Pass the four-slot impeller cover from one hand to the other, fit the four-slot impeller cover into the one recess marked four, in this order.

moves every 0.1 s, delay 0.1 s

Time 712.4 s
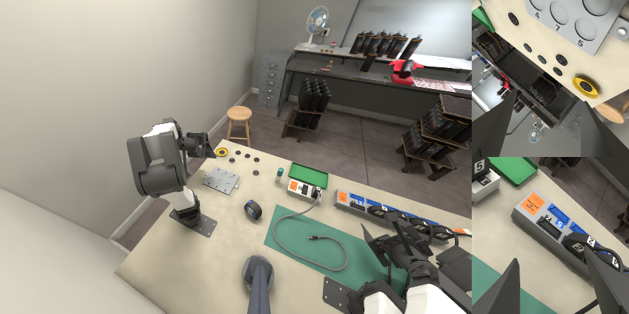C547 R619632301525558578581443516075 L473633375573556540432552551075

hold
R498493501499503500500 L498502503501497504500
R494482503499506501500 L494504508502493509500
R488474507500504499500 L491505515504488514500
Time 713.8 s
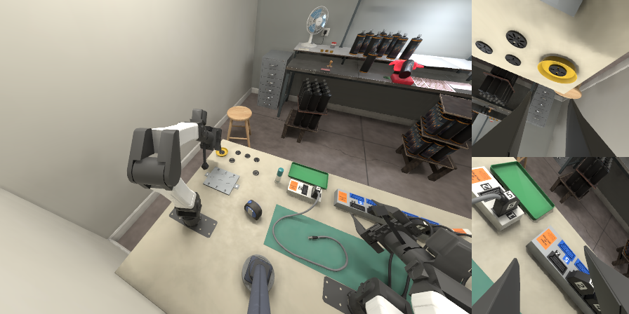C547 R603620310506548588568434531075 L480643400528575560406510531043

R473469524513481486500 L505520521503490513500
R471468525514481485500 L503517511501493509500
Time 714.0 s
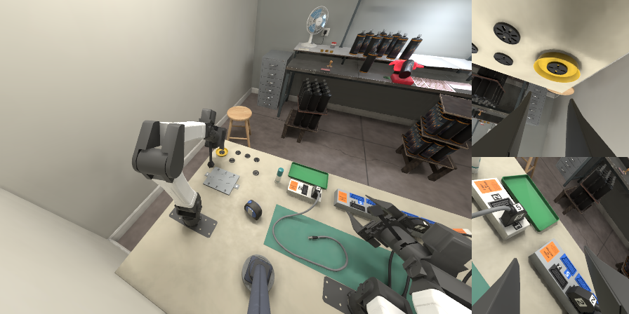C547 R600619313500546589564431535075 L481646402522576561404505529043

R468467525515481486500 L503511507501496505500
R467470524513481487500 L502505505
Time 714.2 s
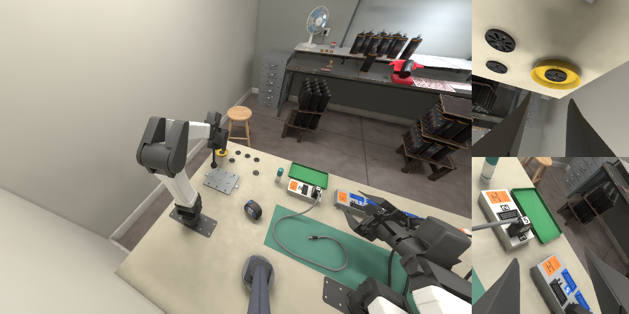C547 R595617315492542590557428538075 L481649402517578560404501527043

R467474522512483489500
R474479518509487492500 L502501505502498500500
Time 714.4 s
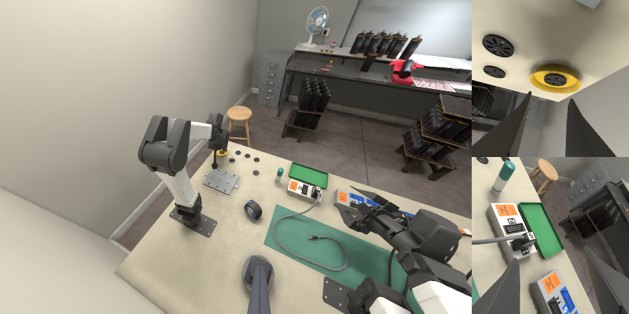C547 R589615318484539591550424542075 L482650402516578560404500526043

R484484512506492494500
R495488508504497496500 L502502504
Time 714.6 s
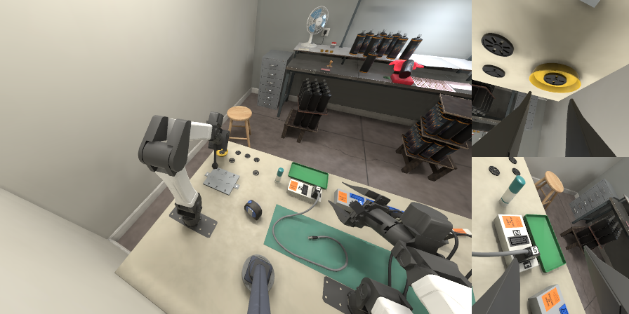C547 R583614320477538590545422544075 L482649403516578560403500526043

hold
hold
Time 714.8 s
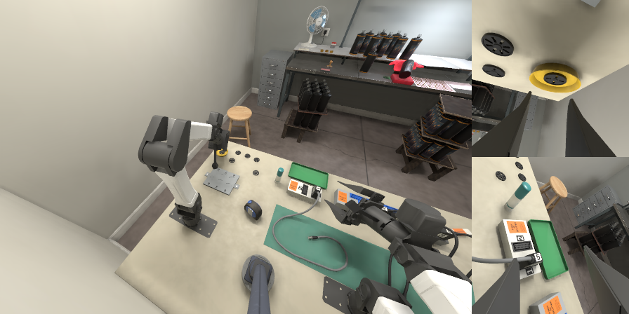C547 R583614321476538589544423545075 L482649403516578560403500526043

L501503507
L499507522505499501500
L498512537508499502500
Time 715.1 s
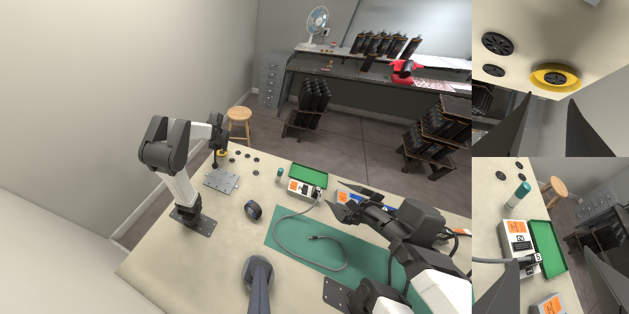C547 R583614321476538589544423545075 L482649403516578561403500526043

L496517539507499503500
L496515533505499503500
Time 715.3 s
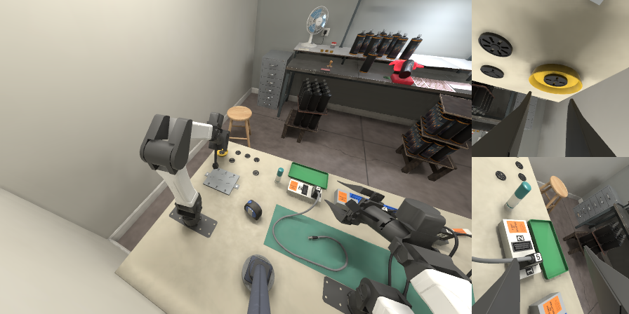C547 R583614321476538589544423545075 L482653405516578560403499526043

L495505527
L496496521506499502500
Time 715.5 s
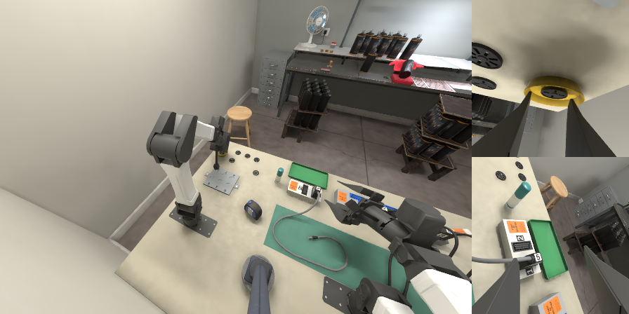C547 R583614321476538589544423545075 L481657407515579560403498526043

hold
hold
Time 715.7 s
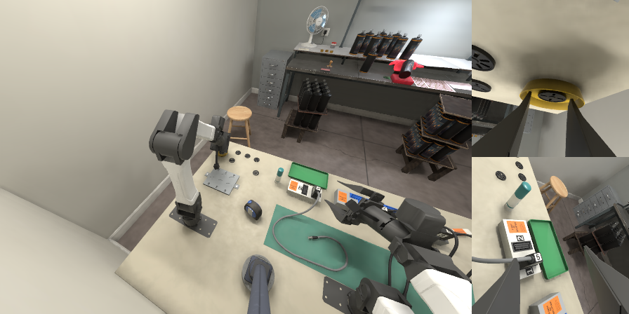C547 R583614321476538589544423545075 L481657409515578561403498526043

hold
L497499512503500502500
L497503510502501502495
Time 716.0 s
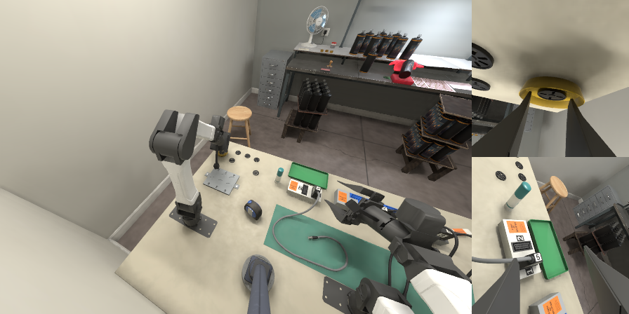C547 R583614321476538589544423545075 L481657409515578561403498526043

L498503509
L498502509502501502495
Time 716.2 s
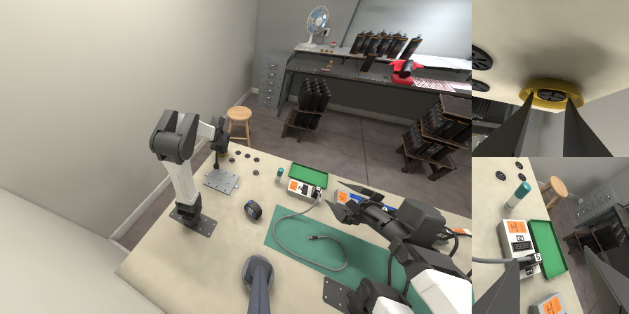C547 R583614321476538589544422545075 L481658409515578561404497526038

hold
L497502508502500502495
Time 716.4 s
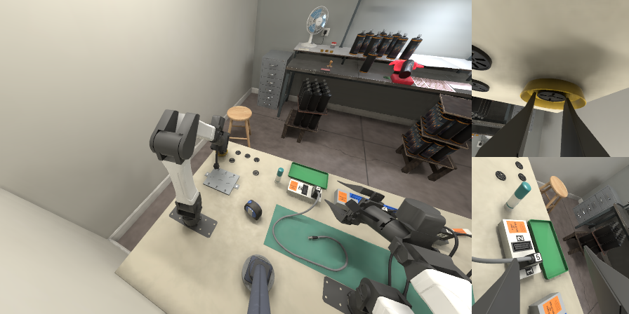C547 R583614321476538589544422545075 L481658409515578561404497527033

hold
hold
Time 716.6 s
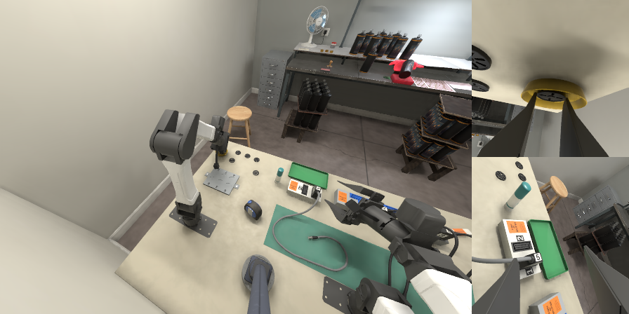C547 R583614321476538589544422545075 L481658409515578561404497527031

hold
R497486503507493495500 L503486497499507499495
R492484503511486494500 L508471487498515496500
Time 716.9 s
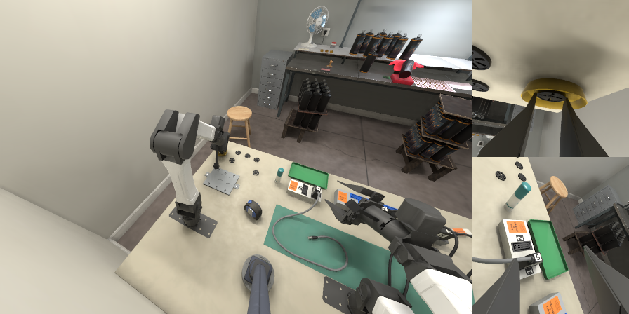C547 R583614321476538589544422545075 L481658409515578561404497527031

R489481504513481492500 L512459477497522494500
R487478505516479491500 L515450468498527491500
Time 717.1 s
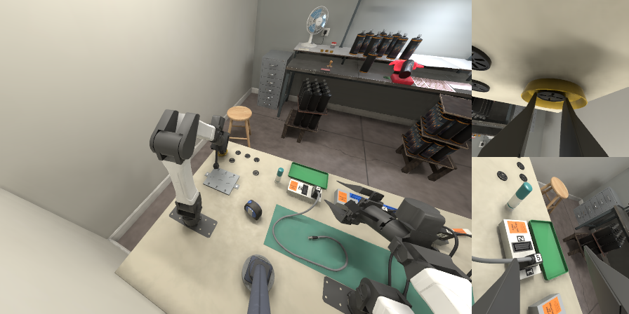C547 R582615321471537588540421546075 L482655407520579558406499534031

R482477508517477489500 L517451459498530490500
R475476512519475488464 L519460447497531489500
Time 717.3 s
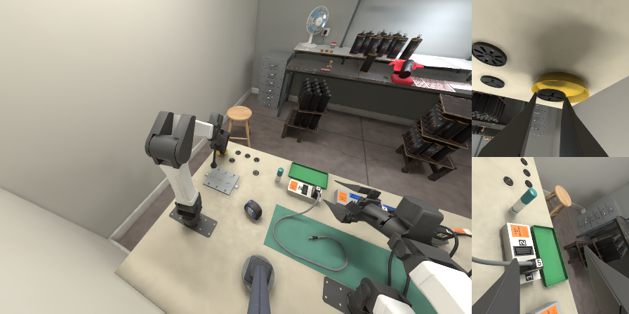C547 R581614322466536587536419547075 L483649404527578557409502541031

R469476516519474488500 L521466437495532490500
R463477519518473488500 L524468431495533490500
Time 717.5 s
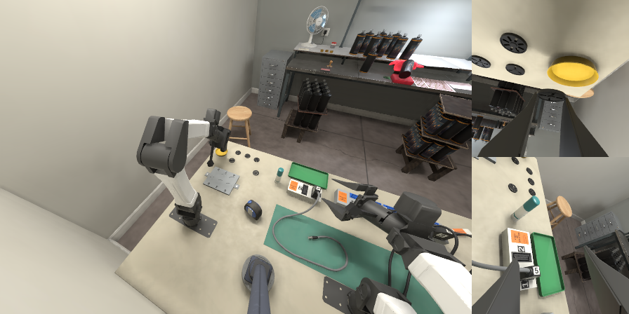C547 R578613323459533585528416546058 L486643399538576553415505553031

R457478521517473489500 L524470427496533490500
R453480524517474489500 L524472424496533490500
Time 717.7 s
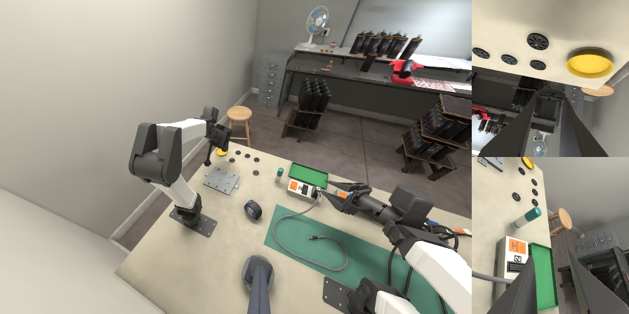C547 R573612326450531581519413546039 L489636392548573549423507564031

R449482525516474490500 L524471424497532491500
R446485524515473490500 L526469426499532490500
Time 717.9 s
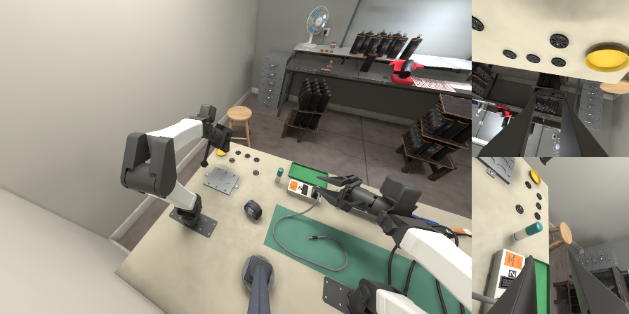C547 R566611329441530575510410543039 L492631384557570543433509574031

R444490523512473491500 L525468430500532490500
R442493521509473491500 L523466435502532490500
